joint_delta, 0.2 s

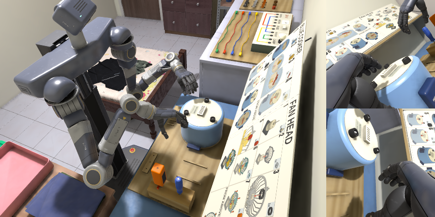R joints 33 54 -63 122 34 -87 -5, 471 -63 247, 46 -17 -87, 53 84 12, 71, tips 15 2 125, 21 88 125, 4 89 125, -12 90 122, -28 91 108. L joints 80 5 -36 114 83 -90 -62, 416 231 197, 50 -47 -72, -53 49 -69, 84, tips 15 3 124, 21 -97 125, 4 -97 125, -12 -97 122, -27 -96 107. Torso joints 592. Base. Camera 758 -603 1003, -37 60 -71, 90 42 -10

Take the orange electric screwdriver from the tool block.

R518511567491524400586499t500502499i500501500m500501500r500500500l500500500 L475451483477473527441501t500501500i500500500m500500500r500500500l499498499 B500500500
